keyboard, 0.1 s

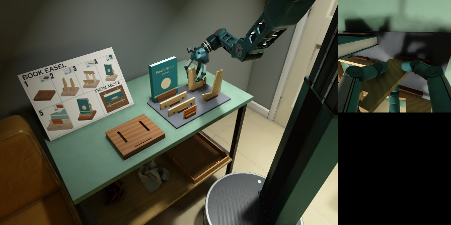R 108 637 1064, -30 93 -23, 94 32 8, 31, tips 0 -23 152, 21 12 152, -21 12 152. Base. Camera 1526, -2 63 77, 100 3 0

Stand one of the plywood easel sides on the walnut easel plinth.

> a1 f1 s1 x6 index -1 -1 0 middle 1 -1 0
